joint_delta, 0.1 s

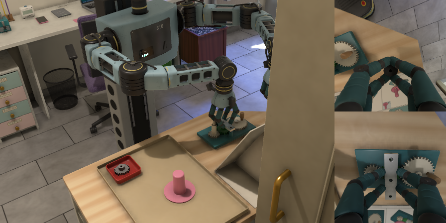R joints 88 9 -92 76 -91 87 162, 496 15 62, 0 0 -100, 10 99 0, 19, tips 19 -16 131, 19 19 131, -19 18 130, -19 -17 131. L joints 93 35 -93 73 -87 90 100, 572 204 102, 0 0 -100, 48 88 0, 0, tips 19 3 130, 19 -4 129, -19 -7 131, -19 6 131. Torso joints 661. Base. Camera 1233 -799 862, -66 50 -56, 64 77 -7

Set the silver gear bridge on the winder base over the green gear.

R494501496502495493501485t500508498i500488496m500488496r500511496 Lt499497499i500505498m500508497r500492497 B500500500
